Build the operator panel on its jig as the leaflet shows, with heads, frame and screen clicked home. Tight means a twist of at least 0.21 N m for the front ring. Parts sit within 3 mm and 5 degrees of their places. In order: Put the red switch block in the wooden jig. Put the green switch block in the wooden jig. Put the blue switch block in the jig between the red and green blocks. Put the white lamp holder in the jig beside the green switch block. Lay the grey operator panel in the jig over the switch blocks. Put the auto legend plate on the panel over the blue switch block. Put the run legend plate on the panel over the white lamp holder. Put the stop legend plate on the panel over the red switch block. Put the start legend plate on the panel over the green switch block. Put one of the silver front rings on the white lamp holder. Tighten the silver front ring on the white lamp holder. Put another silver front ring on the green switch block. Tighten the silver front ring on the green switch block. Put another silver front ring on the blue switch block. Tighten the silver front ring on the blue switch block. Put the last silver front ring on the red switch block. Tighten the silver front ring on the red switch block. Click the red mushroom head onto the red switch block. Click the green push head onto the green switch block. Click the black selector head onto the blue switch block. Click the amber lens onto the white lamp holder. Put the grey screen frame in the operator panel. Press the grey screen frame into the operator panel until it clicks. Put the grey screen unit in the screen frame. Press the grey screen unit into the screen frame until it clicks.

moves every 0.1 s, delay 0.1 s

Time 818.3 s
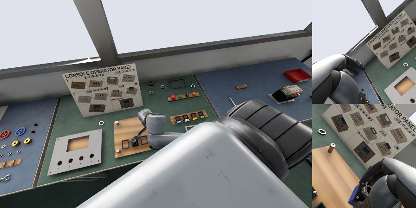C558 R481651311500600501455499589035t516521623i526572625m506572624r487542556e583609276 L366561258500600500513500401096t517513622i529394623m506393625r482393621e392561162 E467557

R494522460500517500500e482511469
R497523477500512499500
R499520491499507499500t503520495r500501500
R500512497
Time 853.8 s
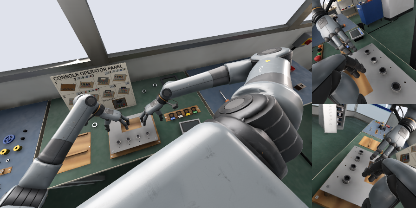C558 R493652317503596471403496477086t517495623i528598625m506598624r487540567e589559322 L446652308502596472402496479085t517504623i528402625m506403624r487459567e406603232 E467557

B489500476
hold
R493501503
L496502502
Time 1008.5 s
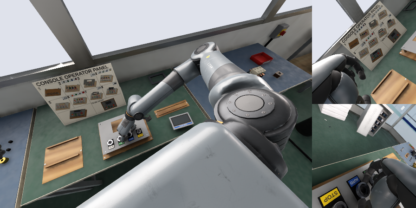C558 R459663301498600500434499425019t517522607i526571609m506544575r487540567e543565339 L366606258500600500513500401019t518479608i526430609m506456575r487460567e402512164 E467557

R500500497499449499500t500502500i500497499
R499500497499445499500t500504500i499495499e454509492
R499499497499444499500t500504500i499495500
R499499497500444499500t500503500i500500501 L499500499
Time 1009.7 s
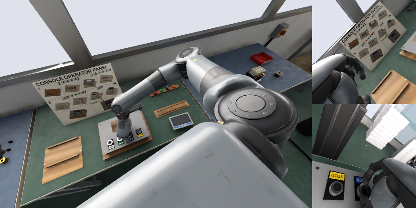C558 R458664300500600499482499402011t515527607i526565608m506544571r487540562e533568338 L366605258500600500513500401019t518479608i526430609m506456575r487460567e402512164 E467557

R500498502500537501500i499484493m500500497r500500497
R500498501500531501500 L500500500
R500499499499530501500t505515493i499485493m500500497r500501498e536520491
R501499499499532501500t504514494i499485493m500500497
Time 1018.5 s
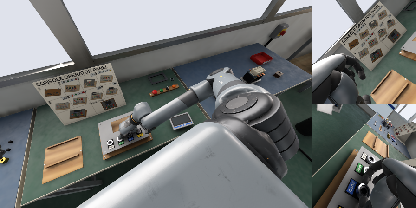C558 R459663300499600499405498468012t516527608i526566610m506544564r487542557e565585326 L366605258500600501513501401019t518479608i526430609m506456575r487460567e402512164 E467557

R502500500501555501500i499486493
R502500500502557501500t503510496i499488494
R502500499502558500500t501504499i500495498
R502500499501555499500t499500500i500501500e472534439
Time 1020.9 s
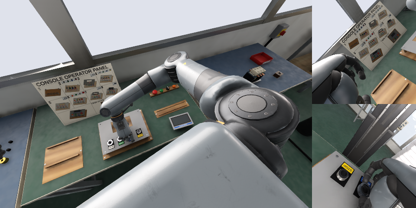C558 R459664300499600498541499409015t517527608i526571609m506544575r487540566e517571334 L366606258500600500513500401019t518479608i526430609m506456575r487460567e402512164 E467557

R500499500500541499500t500499499i500498499e529498510
R501499502500555500500t501506497i499491497m500500498r500500498
R502500502499556500500t502513495i499485494m500500497r500500497e548495511
R501499501500557501500t502516493i499483492m500500497r500500497
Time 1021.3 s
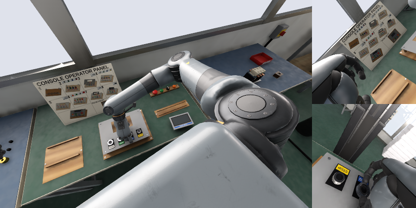C558 R459664300500600499525499403014t517527607i526570608m506544575r487540566e526571337 L366606258500600501513501401019t518479608i526430609m506456575r487460567e402513165 E467557

R500499501500554501500t503516494m500500497r500500497
R499499501499543501500t503517493m500500497r500500497e529487504
R499499501499534501500i499483492m500500497r500500497
R499499500499531501500m500500497r500500497e529511494
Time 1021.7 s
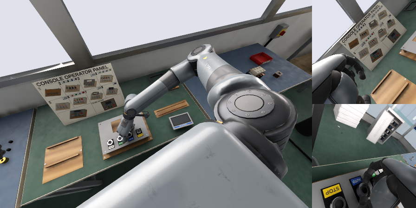C558 R459664301500600499447499415011t516529607i526568608m506544571r487540562e542566340 L366606258500600501513501401019t518479608i526430609m506456575r487460567e402513165 E467557

R500500499499531501500e545536482
R500500499500532501500t504515493i499484492m500500497r500501497
R500500499501534500500t504517492i499483491m500500497
R500500499501536500500m500500497
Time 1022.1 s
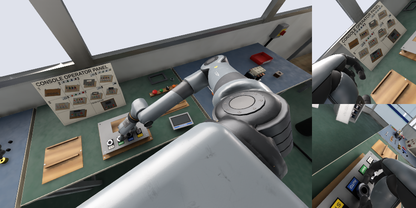C558 R459663300499600499414498449011t516528607i526568609m506544567r487540559e558577333 L366606258500600500513500401019t518479608i526430609m506456575r487460567e402512164 E467557

R500500499501544500500m500501498r500501499
R501500500501552501500r500502499
R502500500501556501500
R502500500502557500500t503513495i499488494
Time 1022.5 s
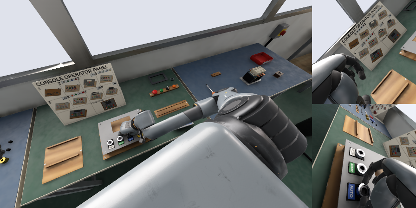C558 R459663300499600500400499507012t515528607i526567609m506545564r487542557e571599311 L366605258500600501513501401019t518479608i526430609m506456575r487460567e402512164 E467557

R501500500502558499500t501504499i500496499r500499500e478541434
R501500500502553499500t500499500i500501500
R501500500501532500500t500498500
Rt500498500i500502500
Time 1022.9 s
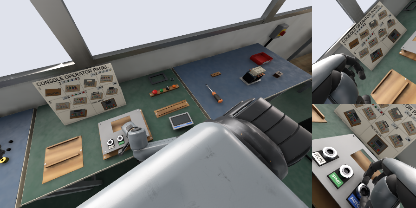C557 R459663301499600501446498584013t515527608i526567609m506545564r486542556e564616284 L366606258500600501513501401019t518479608i526430609m506456575r487460567e402512165 E467557

Rt500498500i500503500
R501501500500500499500t500498500
Ri500501500
R499500499500495499500t501499500m500499502r500499502
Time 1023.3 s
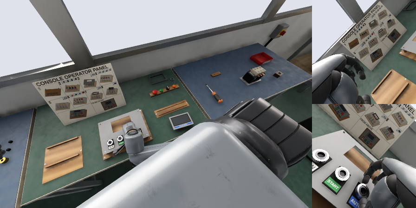C558 R460663301499600502454498589017t515524608i526570609m506545564r487542556e562618280 L366606258500600500513500401019t518479608i526430609m506456575r487460567e402512164 E467557

R499500500500474500500t502499500m500499506r500499505e517487528
R499500501499453500500t502499500m500498507r500500507
R500500503499444500500t501499500m500499507r500499506e524462562
R500500502499443501500m500500505r500499505
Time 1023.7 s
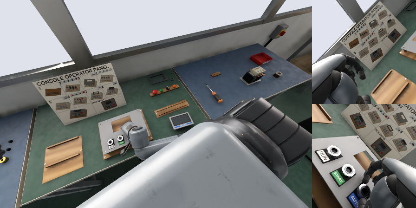C557 R460663301499600502425498566018t517523608i526571609m506544569r487541561e569612292 L366606258500600501513501401019t518479608i526430609m506456575r487460567e402513165 E467557

R499499501499444500500
R497499500498446500500r500500502
R497498501498453500500m500500501e470442562
R499500500498460500500
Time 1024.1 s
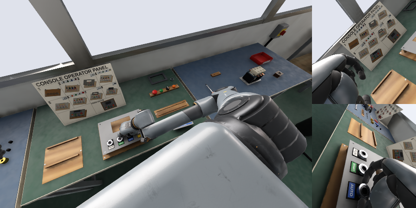C558 R458663300498600501401498489018t517522608i526570609m506544574r487540566e568592319 L366606258500600501513501401019t518479608i526430609m506456575r487460567e402512164 E467557

R499500501499463500500
R500500502499465500500
R500499502499467499500e453461520
R499499501499468499500
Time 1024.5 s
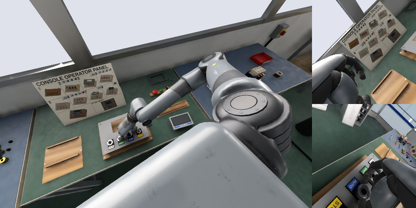C558 R459663300498600500422498437018t517522608i526570609m506544575r487540567e551569337 L366605258500600500513501401019t518479608i526430609m506456575r487460567e402512164 E467557

R499500498499464499500e476507499
R500500497499454499500
R501500497499446499500t500505500i499495500
R499499497499443499500
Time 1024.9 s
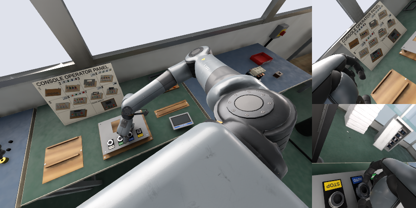C558 R459664300499600499468499405018t517522608i526570609m506544575r487540567e538569339 L366606258500600501513501401019t518479608i526430609m506456575r487460567e402512165 E467557

R499499497499443499500i500500499e448506488
R500500498500442499500t501499500i500498499
R500500499500459499500t501506497i499490496m500500498r500500498
R500500500500504499500t502513495i499483493m500500497r500500497e501498501
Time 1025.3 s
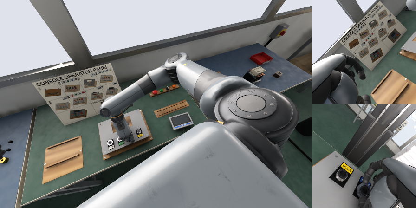C558 R459664300500600498541498409014t517526608i526569609m506544575r487540567e518572334 L366606258500600500513500401019t518479608i526430609m506456575r487460567e402512164 E467557

R500500502501541500500t502517493i499482491m500500497r500500497e531498511
R500499503500555500500m500500497r500500497
R500499503500558500500t503518493i499482491m500500497r500500497e549495511
R500499503500558500500m500500497r500500497
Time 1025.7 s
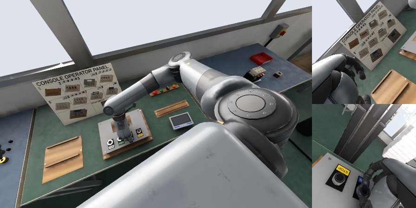C558 R459664300500600499515499401012t516527607i526566609m506544571r487540563e526571336 L366605258500600501513501401019t518479608i526430609m506456575r487460567e402512164 E467557

R500499503500553500500m500500497r500500497
R500499502500544501500
R500499502500536501500t504516493m500500497r500501498 L500500500
R500499501500533501500e532512492
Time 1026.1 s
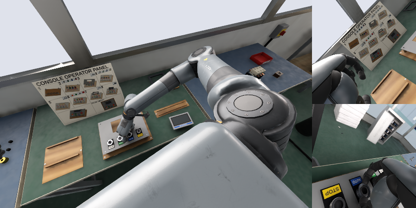C557 R459664301500600499442499419011t516527608i526567609m506544567r487540559e544568339 L366605258500600501513501401019t518479608i526430609m506456575r487460567e402512165 E467557

R501499500500533501500t504515493i499483491m500500497r500501498e543533480 L500500501
R502499500500534501500i499484492m500501498r500501498
R502499500500533501500t504514494r500501499
R501500500501537500500t503514494i499485492r500501499
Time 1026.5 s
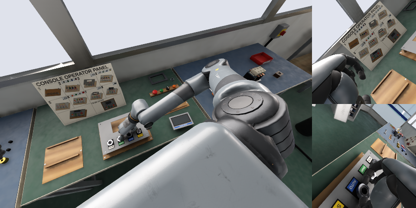C558 R459663300499600499410499457012t516527608i526566609m506544564r487542557e560579331 L366606258500600500513500401019t518479608i526430609m506456575r487460567e402512164 E467557

R502500499501546500500t503513494
R503501499501553500500t504512495i499486493 L500500500
R502500500502556500500
R502500500502558500500t502508497i499491496
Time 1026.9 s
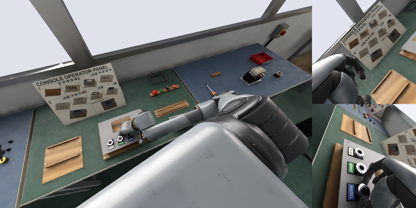C558 R459663301499600499402499521012t516527607i526566609m506545564r486543556e572601308 L366606258500600501513501401019t518479608i526430609m506456575r487460567e402512164 E467557

R502500499502558500500t500501500i500498500e476539432
R501500499501540500500t499499500i500501500
R500500500501496499500t499499500i500502500
R499500501500459499500t500498500i500502499e520477544
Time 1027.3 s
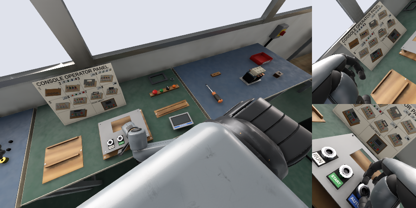C557 R460663302498600501444498583014t516526608i526567610m506545564r486543556e566616283 L366606258500600501513501401019t518479608i526430609m506456575r487460567e402512165 E467557

R500500502499445500500t500497500i500502499
R500500502499443500500t500497500i500502500e510455569
R498499500499443500500i500502500
R496499499498447500500 L498501498
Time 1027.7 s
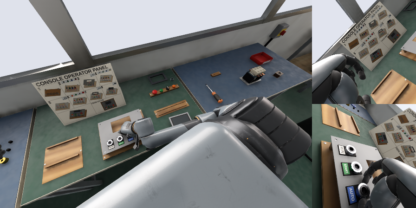C558 R459663301499600502403498525018t515523608i526570609m506545564r486543556e571603305 L366605258500600500513501401019t518479608i526430609m506456575r487460567e401512164 E467557

R497499500498454500500m500499502r500499502
R499500501498459500500t500501500
R500500501499462500500m500500502
R500500502499464500500m500500502r500500502 L501499501
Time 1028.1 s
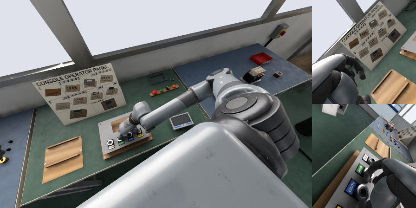C558 R459663300498600500407498463019t516522608i526571609m506544565r487542557e561581331 L366606258500600501513501401019t518479608i526430609m506456575r487460567e402512165 E467557

R500500500499465499500t501500500m500500505r500499505
R499499499500464499500m500500506r500499505
R499499497499456499500m500500505r500499505
R499499496499447499500t501502500i500497500m500500505r500500505
